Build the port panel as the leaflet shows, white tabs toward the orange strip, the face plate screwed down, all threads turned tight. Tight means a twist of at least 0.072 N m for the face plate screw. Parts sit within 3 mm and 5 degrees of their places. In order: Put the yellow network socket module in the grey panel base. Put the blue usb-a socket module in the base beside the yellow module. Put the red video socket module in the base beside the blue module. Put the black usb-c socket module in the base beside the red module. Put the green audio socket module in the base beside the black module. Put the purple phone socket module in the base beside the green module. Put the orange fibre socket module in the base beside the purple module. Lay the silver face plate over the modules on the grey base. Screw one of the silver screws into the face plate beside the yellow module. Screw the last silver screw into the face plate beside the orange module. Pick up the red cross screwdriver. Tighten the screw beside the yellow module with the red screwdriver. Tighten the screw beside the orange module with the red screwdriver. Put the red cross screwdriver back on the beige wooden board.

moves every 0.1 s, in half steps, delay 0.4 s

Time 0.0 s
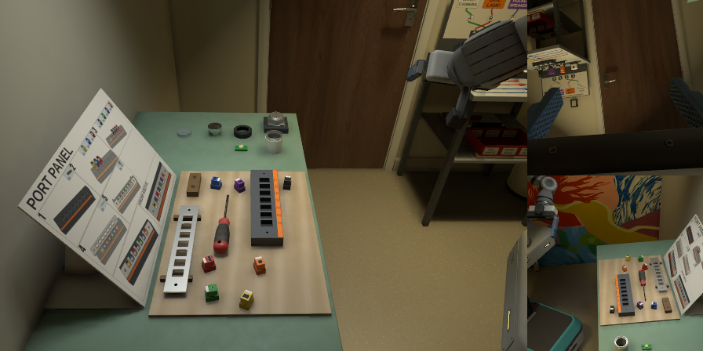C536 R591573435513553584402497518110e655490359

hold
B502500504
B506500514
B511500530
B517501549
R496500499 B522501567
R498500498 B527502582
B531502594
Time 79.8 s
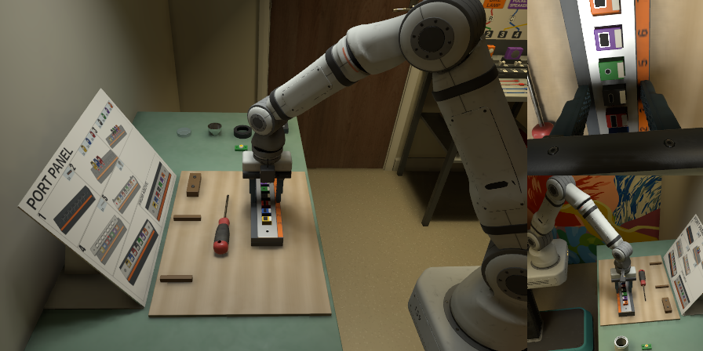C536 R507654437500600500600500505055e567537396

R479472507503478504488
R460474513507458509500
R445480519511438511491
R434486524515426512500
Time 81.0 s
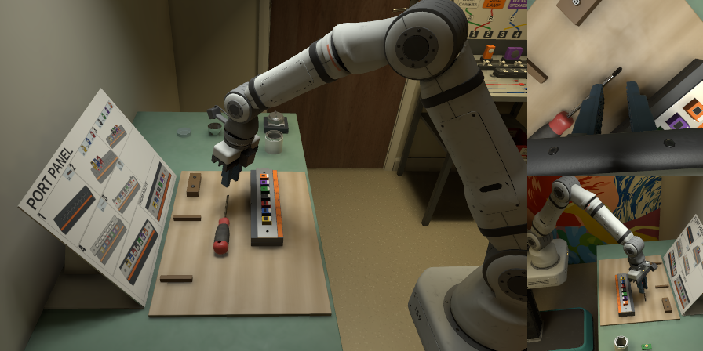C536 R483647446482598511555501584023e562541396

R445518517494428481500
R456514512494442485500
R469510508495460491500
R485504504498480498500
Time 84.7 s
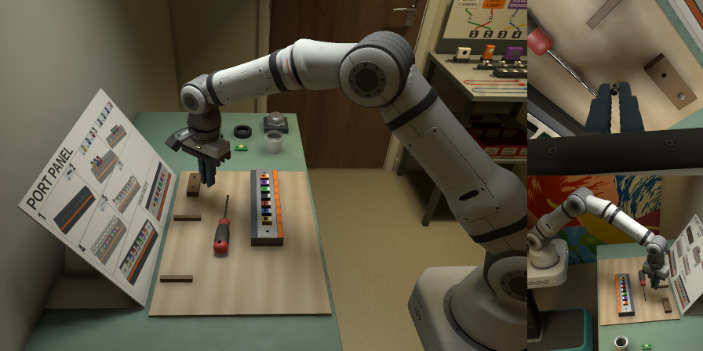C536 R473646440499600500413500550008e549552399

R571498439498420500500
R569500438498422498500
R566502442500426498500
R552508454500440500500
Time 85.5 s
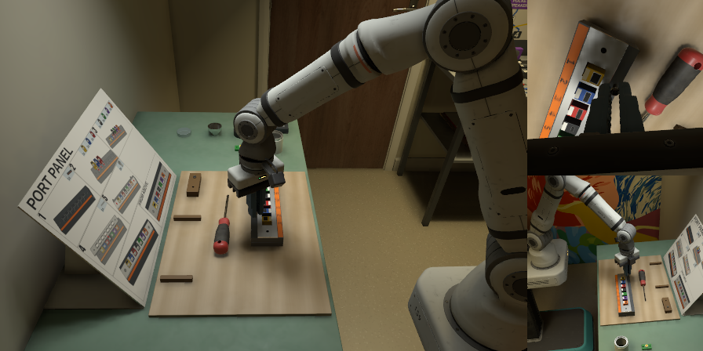C536 R503646415500600500420500440008e570531383

hold
R500500500500500500500
hold
hold
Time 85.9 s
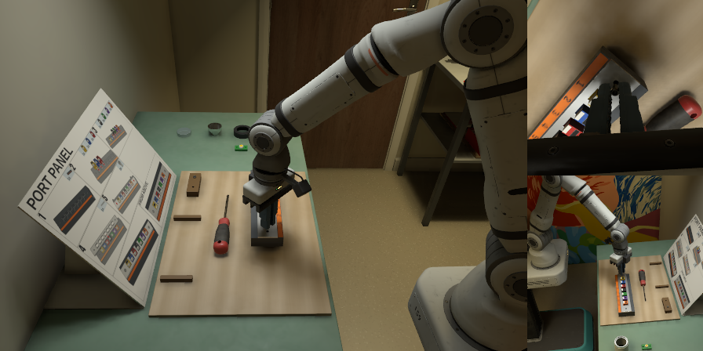C536 R508649410500600500434500425008e573530382

R500502500
R500506500
R500508500
R500508500
R500508500
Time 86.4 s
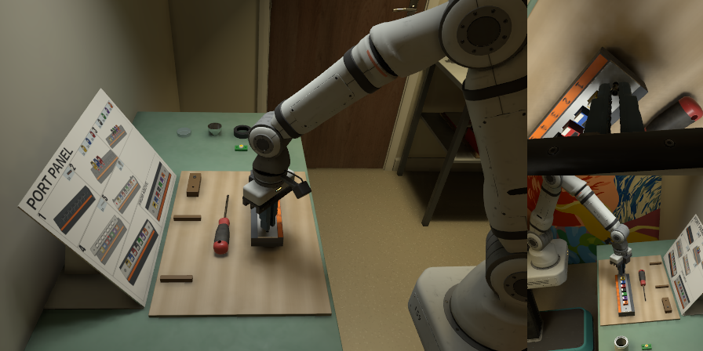C536 R508650410500600500434500425008e572530382

R500510500
R500510500
R502498500
hold
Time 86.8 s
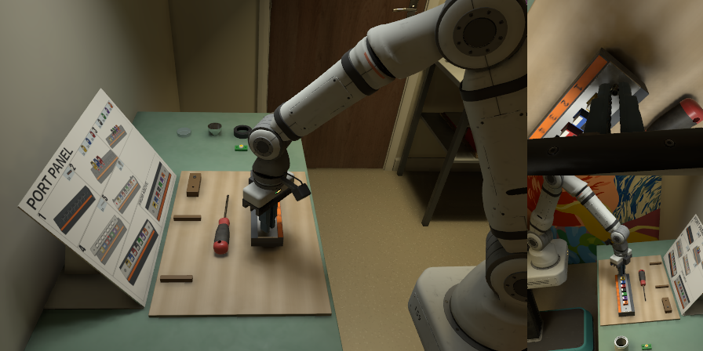C536 R508651410500600500434500425008e572530382

R500492500
hold
hold
hold
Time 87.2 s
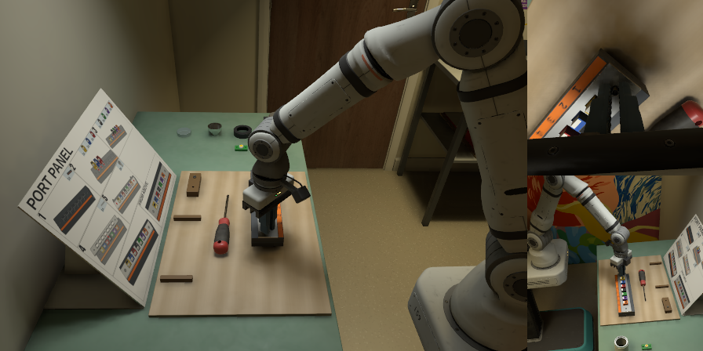C536 R508652410500600500434500425008e571531382

hold
R500502500
R500504500
hold
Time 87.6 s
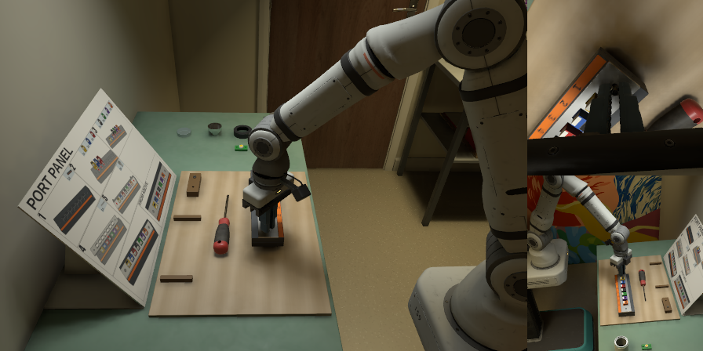C536 R508651410500600500434500425008e571530382

R500504500
hold
R500502500
R500502500
R500504500
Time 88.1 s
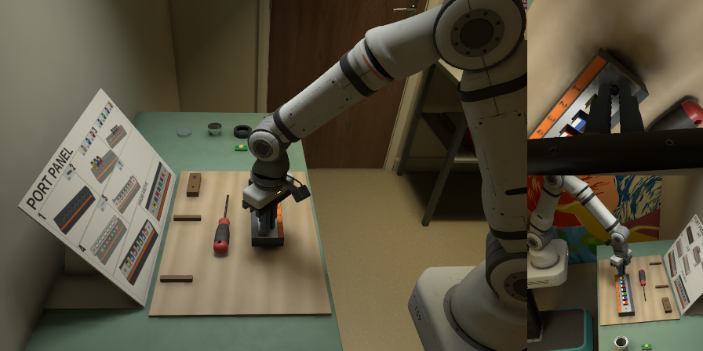C536 R508652410500600500434500425008e571531382

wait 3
R502502500
hold
R500502498
R498502498
R498504500
R498504502
R497502504
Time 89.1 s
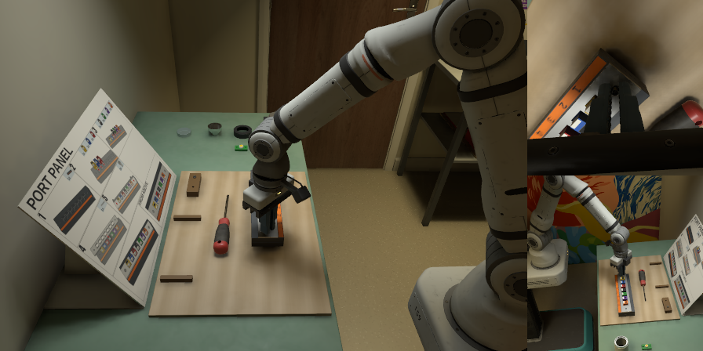C536 R508652410500600500434500425008e571531382

hold
R500502502
R502502502
R501502504
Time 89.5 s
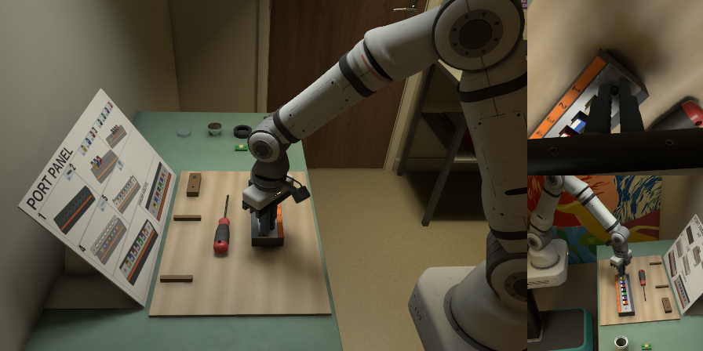C536 R508652410500600500434500425008e571531383

R502502502
R502502500
R502504498
R502502498
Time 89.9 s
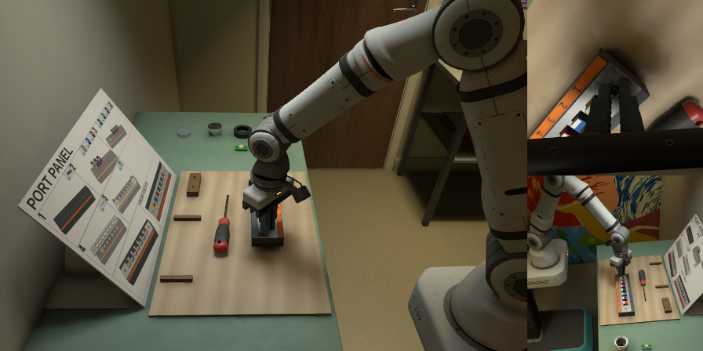C536 R508652410500600500434500425008e571531383

R503502496
R501502496
R499504496
hold
R497502496
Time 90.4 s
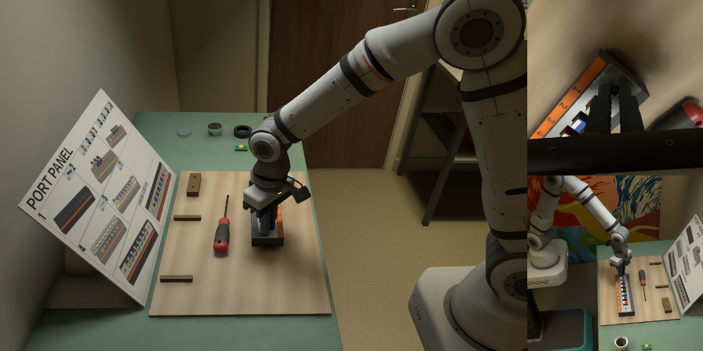C536 R508652410500600500434500425008e571531382

R495502495
R494504497
R496504499
R498502502
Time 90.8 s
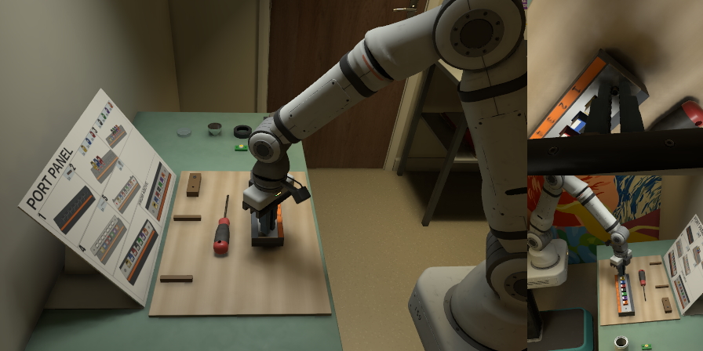C536 R508652410500600500434500425008e571531382

R500502502
R502502502
hold
hold
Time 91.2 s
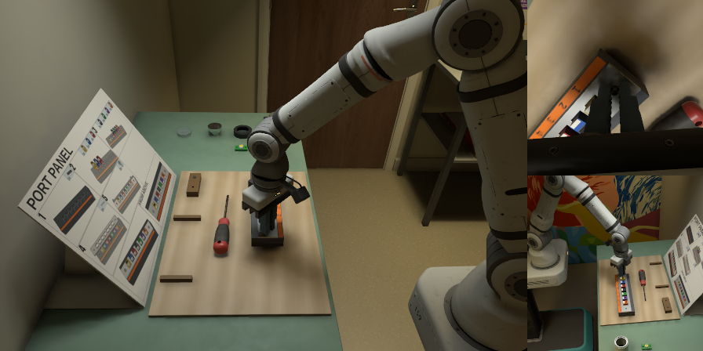C536 R508653410500600500434500425008e570531382

hold
R502502500
R502504502
R499502504
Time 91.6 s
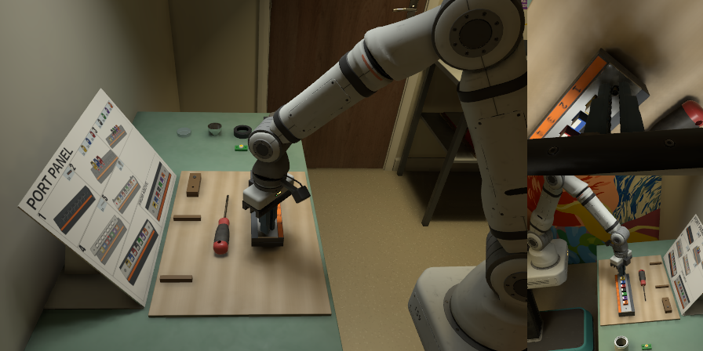C536 R508652410500600500434500425008e571531383

hold
R503504506
R503502508
R500500500500500500500
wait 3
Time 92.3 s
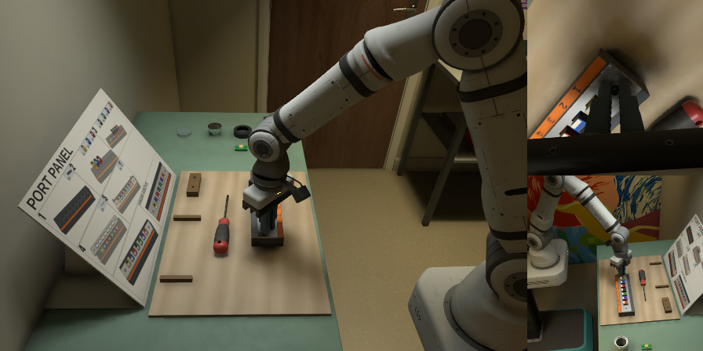C536 R508652410500600499434499425008e571531383

hold
R500500500500544500500
R500498502502590500500
R500498500502610498500
R500498500502610498500
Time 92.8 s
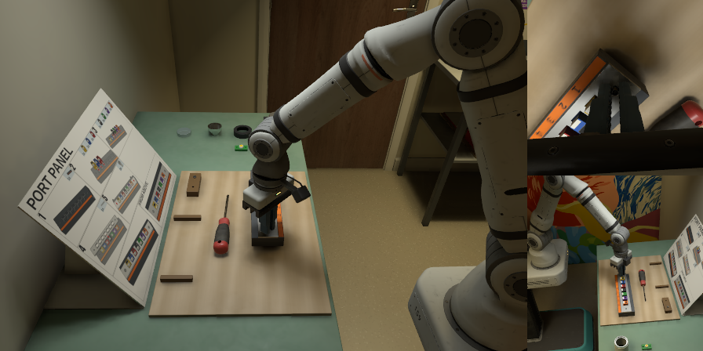C536 R508652410500600499434499425008e571531383

R500498500502612500500
R500500500500472500500
hold
hold
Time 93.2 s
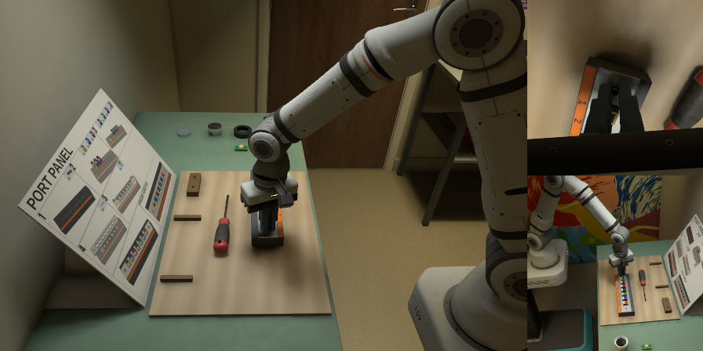C536 R508653410500600500405500467008e571531382

hold
hold
R500500500500480502500
R500500500498458502500
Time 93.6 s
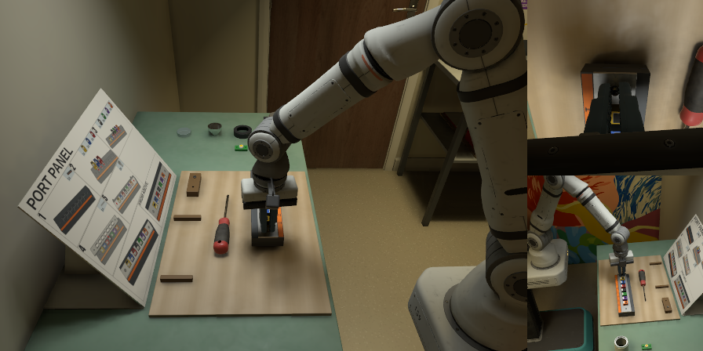C536 R508653410500600500402500478008e571531382

R500500500498446502500
R500500500500446500500
R500500500500446500500
R500500500500450500500
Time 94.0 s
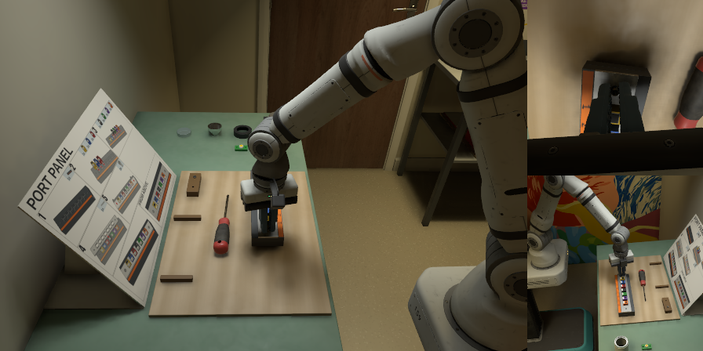C536 R508652410500600500405500470008e571531382

R500500500500470500500
hold
R500500500500498500500
hold
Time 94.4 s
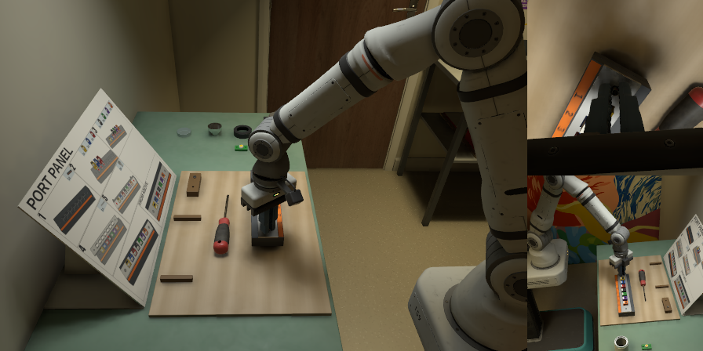C536 R508652410500600500424500435008e571531383

hold
R500500500500500500510
R500500500500500500507
hold
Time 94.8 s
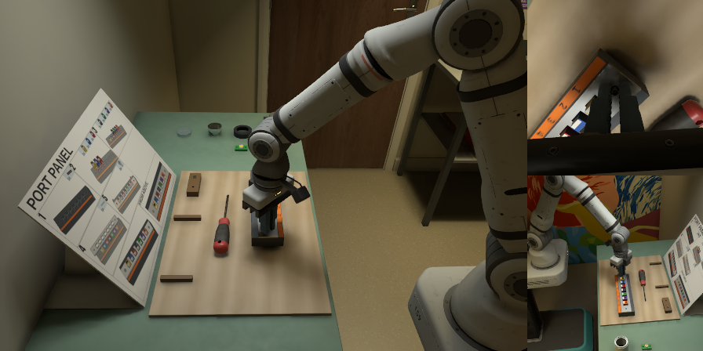C536 R508652410500600500433500425008e571531382

hold
hold
hold
hold
hold
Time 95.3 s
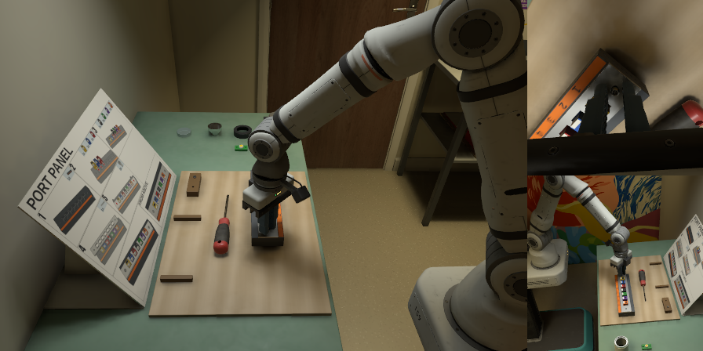C536 R508653410500600500434500425018e571531383

hold
hold
hold
R500498500500500500485
hold
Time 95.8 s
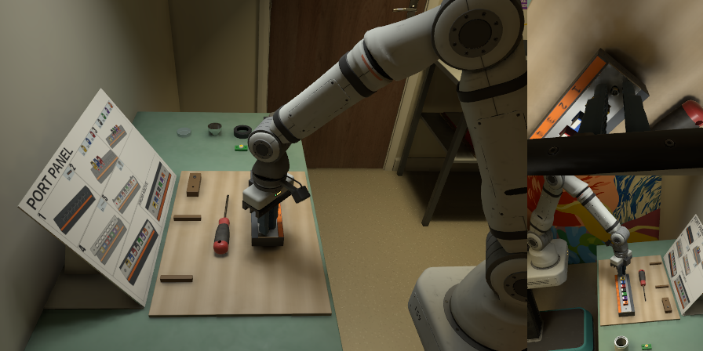C536 R508653410500600500434500425015e571531383

hold
hold
R502500500500524500500
R502500500500568500500
R500500500500600500500
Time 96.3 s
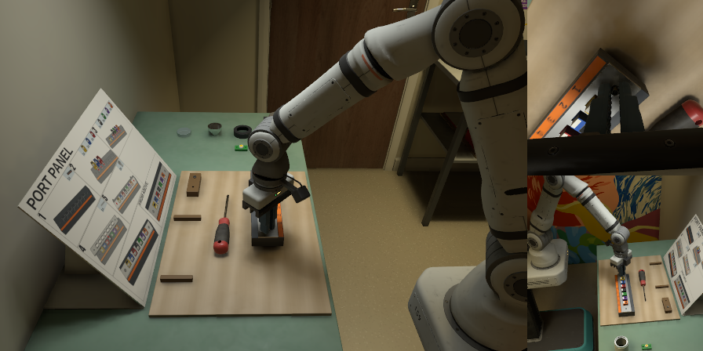C536 R508652410500600500434500425008e571531382

R500500500500610500500
R500500500502610500500
R500500500502610500500
R500500500500490500500
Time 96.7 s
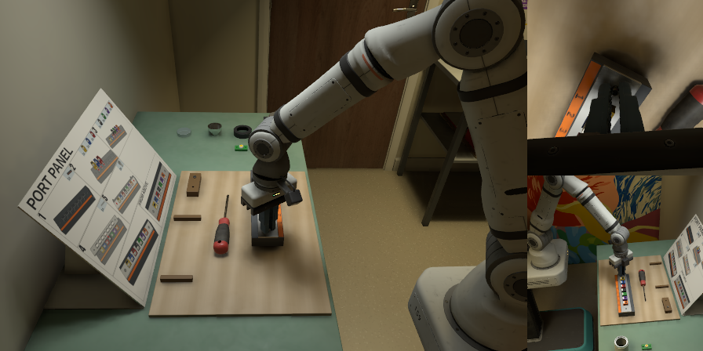C536 R508652410500600499413500450008e571531383

hold
hold
hold
hold
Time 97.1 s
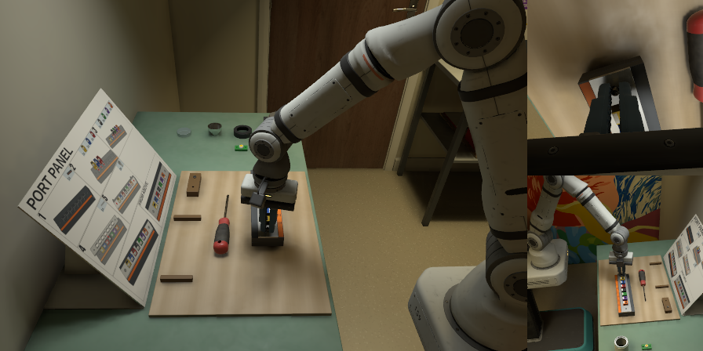C536 R508653410499600500402499520008e571531382

R500498500500516500500
R500498498500532500500
R500498498500538500500
R500498498500538500500
R500498498500538500500
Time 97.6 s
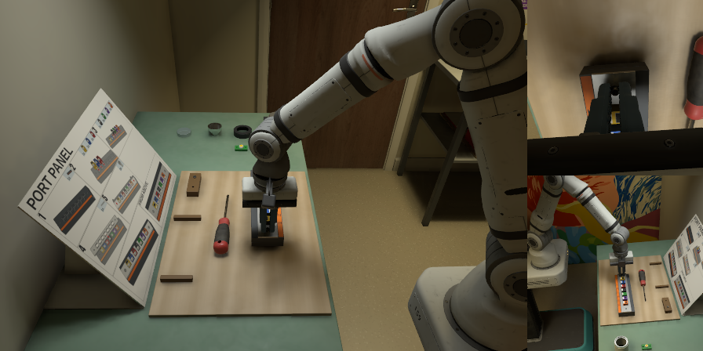C536 R508653410500600500400500494008e571531383

R500498498500538500500
R500498498500538500500
R500498498500536500500
R500498498500528500500
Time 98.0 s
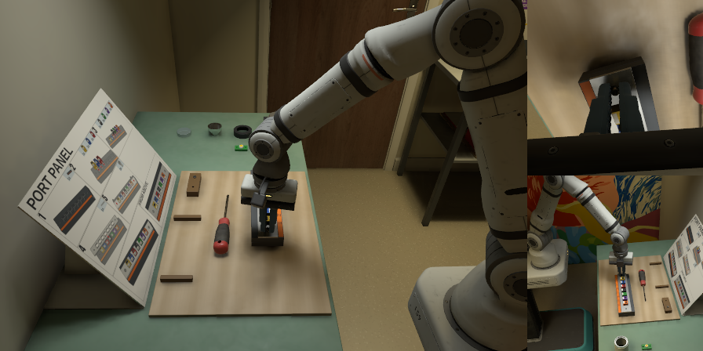C536 R508653410500600500402500519008e571531382

R500498498500518500500
R500498498498514500500
R500498498498514500500
R500498498500512500500
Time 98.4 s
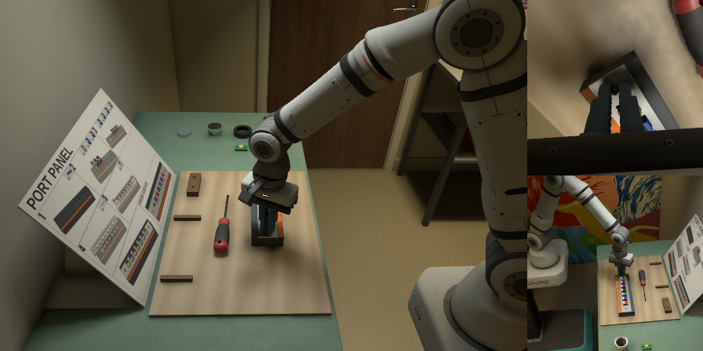C536 R508653410500600500410500544008e571531382

R500498498500514500500
R500498498500522500500
R500498498500532500500
R500498500500538500500
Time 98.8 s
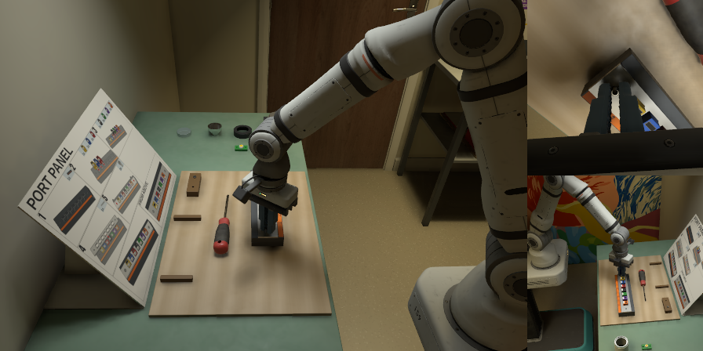C536 R508653410500600500417500555008e571531382

R500498500500536500500
R500498500500528500500
R500498500500518500500
R500498500500514500500
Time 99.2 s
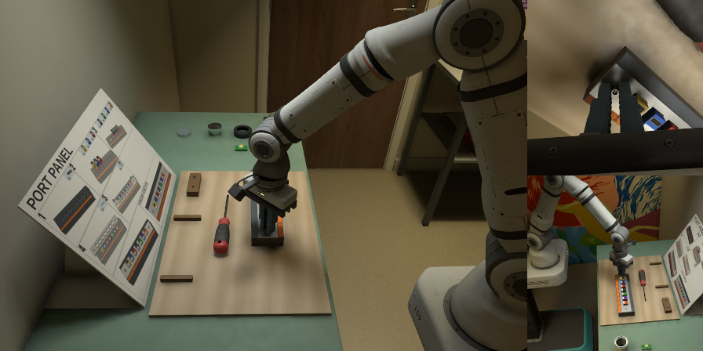C536 R508653410500600500426500568008e571531382

R500498500500512500500
R500498500500512500500
R500498500500514500500
R500498500500522500500
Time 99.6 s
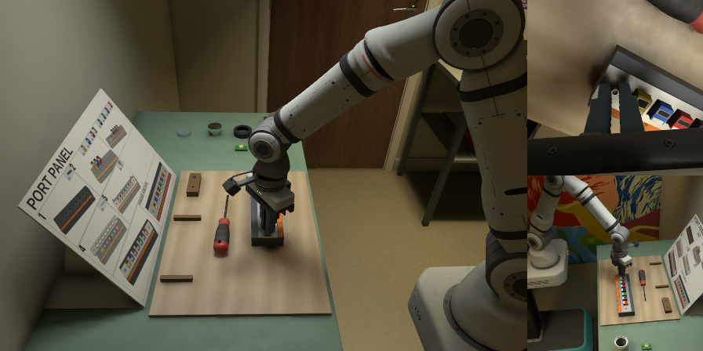C536 R508653410500600500442500582008e571531382

R500498500500532500500
R500498500500538500500
R500498500500536500500
R500498500500522500500
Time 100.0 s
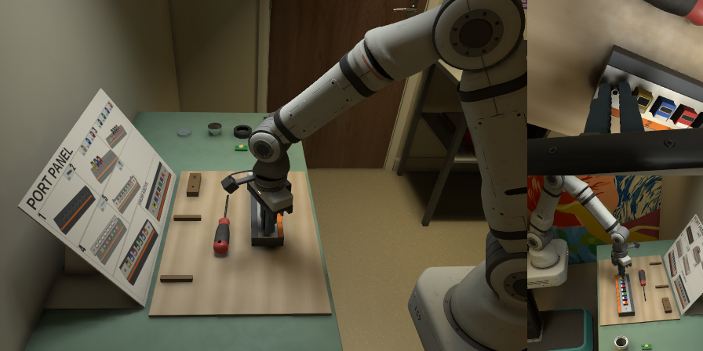C536 R508653410500600500450500587008e571531382

hold
hold
hold
hold
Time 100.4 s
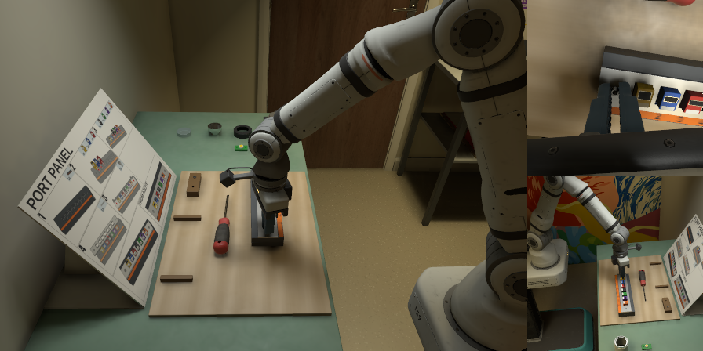C536 R508653410500600500473500596008e571531382

hold
hold
R500496500
hold
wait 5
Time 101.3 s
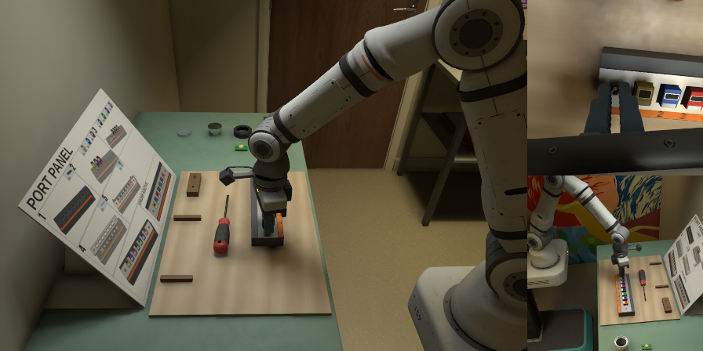C536 R508653410500600500476500597008e571531382

hold
R500496500500500500510
R500496500500500500507
hold
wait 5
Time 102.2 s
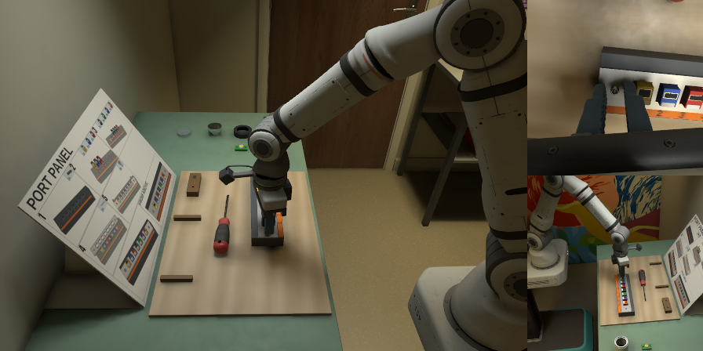C536 R508652410500600500476500597015e571531382

hold
hold
R500502500
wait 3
R502498500500500500485
hold
